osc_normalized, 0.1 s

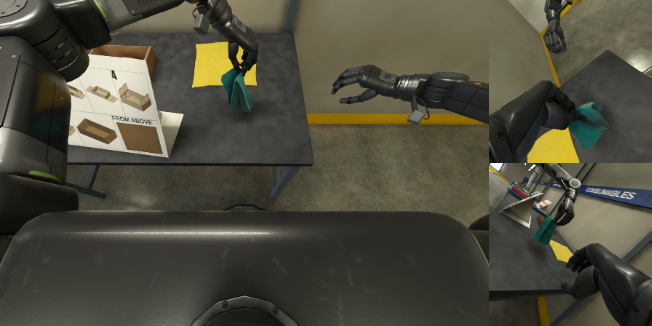R 477 -304 139, 28 48 -83, 42 72 56, 29, tips 15 25 124, 21 69 125, 4 69 125, -13 70 121, -28 72 109. L 532 6 183, 0 6 -100, 2 100 6, 0, tips 15 -37 125, 21 -50 126, 3 -51 126, -13 -47 122, -28 -49 109. Base. Head 0 66. Camera 62 -3 572, 39 0 -92, 0 -100 0

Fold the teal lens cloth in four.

[-0.006, -0.035, 0.011, -0.014, 0.007, 0.006, 0.39, 0.000, 0.000, 0.000, 0.000, 0.000, 0.000, 0.000, 0.000, 0.000, 0.000, 0.000, 0.000, 0.000, 0.000, 0.000, -0.021, -0.012, -0.031, 0.010, -0.001, -0.001, 1.00, 0.000, 0.000, 0.000, 0.000, 0.000, 0.000, 0.000, 0.000, 0.000, 0.000, 0.000, 0.000, 0.000, 0.000, 0.000, 0.000, 0.000, 0.000, 0.000, 0.000]
